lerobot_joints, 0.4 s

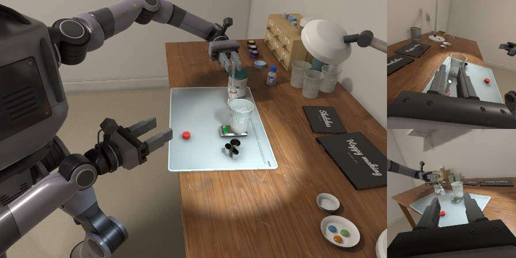R joints 48 0 -77 94 -142 13 10, 349 257 149, 14 99 1, 99 -14 -1, 52. L joints 57 101 -102 50 25 91 -119, 298 661 146, 80 -58 -17, -58 -81 0, 26. Torso joints 271. Camera 791 -167 606, -50 63 -60, 78 62 0
{"right_j1.pos": 48.2, "right_j2.pos": -0.5, "right_j3.pos": -76.5, "right_j4.pos": 93.6, "right_j5.pos": -142.3, "right_j6.pos": 12.5, "right_j7.pos": 10.3, "right_grip.pos": 55, "left_j1.pos": 56.7, "left_j2.pos": 100.7, "left_j3.pos": -101.9, "left_j4.pos": 50.5, "left_j5.pos": 25.2, "left_j6.pos": 90.8, "left_j7.pos": -118.8, "left_grip.pos": 28, "t1.pos": 271.4}

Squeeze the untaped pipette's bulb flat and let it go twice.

{"right_j1.pos": 48.1, "right_j2.pos": -0.4, "right_j3.pos": -76.4, "right_j4.pos": 93.8, "right_j5.pos": -142.4, "right_j6.pos": 12.6, "right_j7.pos": 10.3, "right_grip.pos": 55, "left_j1.pos": 55.5, "left_j2.pos": 104.8, "left_j3.pos": -93.4, "left_j4.pos": 53.0, "left_j5.pos": 16.3, "left_j6.pos": 88.3, "left_j7.pos": -113.1, "left_grip.pos": 28, "t1.pos": 271.5}
